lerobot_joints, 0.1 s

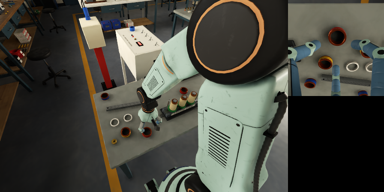R joints -5 10 135 -2 28 -53, 315 31 113, 0 0 -100, 50 87 0, 69, tips 0 -42 146, 36 21 147, -37 21 147. Torso joints 282. Base. Camera 43 178 709, 59 -27 -76, -42 -91 0
{"j1.pos": -5.5, "j2.pos": 10.1, "j3.pos": 135.1, "j4.pos": -1.8, "j5.pos": 27.6, "j6.pos": -52.9, "grip.pos": 48, "thumb_x.pos": 0.0, "thumb_y.pos": -42.4, "thumb_z.pos": 146.1, "index_x.pos": 36.5, "index_y.pos": 20.9, "index_z.pos": 146.5, "middle_x.pos": -36.9, "middle_y.pos": 21.0, "middle_z.pos": 146.7, "t1.pos": 282.0, "forward.pos": 0.0, "left.pos": 0.0, "turn_left.pos": 0.0}

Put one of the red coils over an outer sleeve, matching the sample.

{"j1.pos": -6.0, "j2.pos": 10.2, "j3.pos": 135.3, "j4.pos": -1.1, "j5.pos": 27.4, "j6.pos": -53.0, "grip.pos": 48, "thumb_x.pos": 0.0, "thumb_y.pos": -42.4, "thumb_z.pos": 146.1, "index_x.pos": 37.5, "index_y.pos": 21.5, "index_z.pos": 146.3, "middle_x.pos": -37.7, "middle_y.pos": 21.6, "middle_z.pos": 146.5, "t1.pos": 282.0, "forward.pos": 0.1, "left.pos": 0.0, "turn_left.pos": 0.0}
